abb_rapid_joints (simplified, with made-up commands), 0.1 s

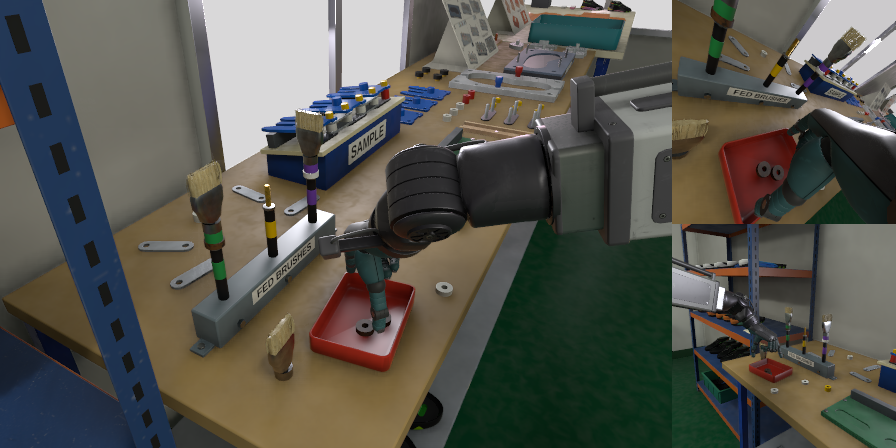R joints -20 75 15 -38 -63 79, 588 96 74, 0 0 -100, 71 -71 0, 65, tips 15 -9 122, 16 103 119, 6 39 92, -8 32 78, -18 32 70. Torso joints 702. Camera 382 533 480, 42 -74 -53, -87 -49 0
MoveAbsJ [-19.9,75.0,15.1,-37.5,-63.1,79.0], v10, fine, tool0;
g_MoveTo 64.8;
Set_thumb [14.9,-8.8,122.4];
Set_index [15.7,103.3,118.6];
Set_middle [6.1,38.7,91.9];
Set_ring [-8.4,31.7,77.9];
Set_little [-18.1,32.1,70.1];
Set_torso [702.3];

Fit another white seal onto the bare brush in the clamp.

MoveAbsJ [-19.7,75.0,14.9,-37.5,-63.0,78.8], v10, fine, tool0;
Set_thumb [14.9,-9.0,122.2];
Set_index [16.2,103.4,118.5];
Set_middle [6.2,36.1,87.6];
Set_ring [-8.7,31.6,76.9];
Set_little [-17.7,32.6,69.9];
